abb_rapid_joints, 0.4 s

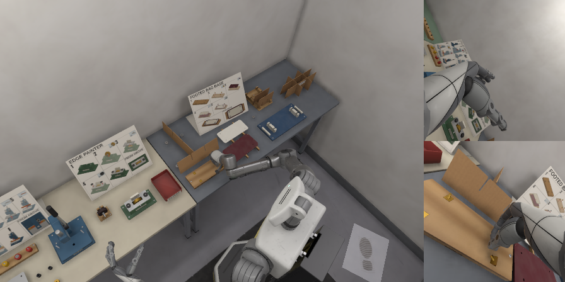R joints 22 44 -50 108 4 -77 73, 602 -277 38, 5 -10 -99, 97 -24 7, 0, tips 19 46 123, 20 57 125, 7 48 72, -11 45 64. L joints -21 56 29 134 64 -18 103, 508 452 488, 56 -81 17, -82 -57 2, 104, tips 9 10 133, 25 -112 135, 7 -113 135, -11 -113 131. Torso joints 806. Base. Camera 96 518 1735, 31 -45 -84, -79 -62 4
T_ROB_R: MoveAbsJ [22.2,43.7,-50.3,108.1,3.7,-77.1,72.6], vmax, fine, tool0;
T_ROB_R: g_MoveTo 0.0;
T_ROB_R: Set_thumb [18.8,45.5,122.6];
T_ROB_R: Set_index [19.5,57.2,124.7];
T_ROB_R: Set_middle [7.1,47.9,71.9];
T_ROB_R: Set_ring [-11.1,45.0,64.1];
T_ROB_L: MoveAbsJ [-20.6,56.2,29.1,134.1,64.3,-17.6,102.8], vmax, fine, tool0;
T_ROB_L: g_MoveTo 103.7;
T_ROB_L: Set_thumb [8.8,9.9,133.1];
T_ROB_L: Set_index [24.9,-112.5,134.8];
T_ROB_L: Set_middle [6.5,-112.5,135.3];
T_ROB_L: Set_ring [-11.4,-113.1,131.3];
Set_torso [806.2];
Set_base [0.0,0.0,0.0];

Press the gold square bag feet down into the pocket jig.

T_ROB_R: MoveAbsJ [18.2,43.9,-50.9,112.6,0.3,-79.1,74.0], vmax, fine, tool0;
T_ROB_R: Set_thumb [18.8,48.5,121.6];
T_ROB_R: Set_index [20.5,54.2,122.7];
T_ROB_R: Set_middle [7.1,46.9,73.9];
T_ROB_R: Set_ring [-11.1,43.9,65.9];
T_ROB_L: MoveAbsJ [-20.5,56.2,29.1,134.1,64.2,-17.7,102.8], vmax, fine, tool0;
